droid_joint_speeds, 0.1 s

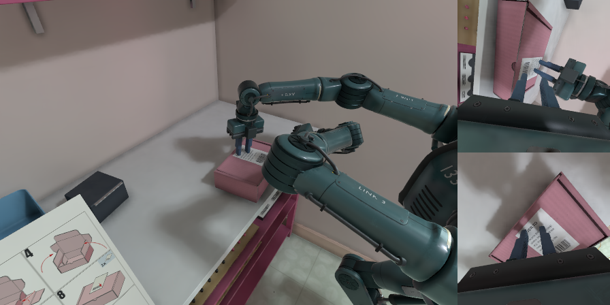R joints 99 4 -101 45 -78 85 -111, 614 -49 863, 8 1 -100, -48 -88 -5, 24. L joints 103 -1 -103 104 -136 99 25, 491 -57 905, 86 13 -50, 49 9 87, 27. Torso joints 247. Base. Camera 235 541 1359, 49 -65 -58, -81 -58 -2

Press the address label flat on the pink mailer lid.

[0.10, 0.00, 0.03, -0.01, 0.04, 0.10, 0.00, 0.78, 0.28, 0.60, 0.00, 0.77, 0.12, 0.05, 0.10, 0.45, 0.001, 0.000, 0.000, 0.00]
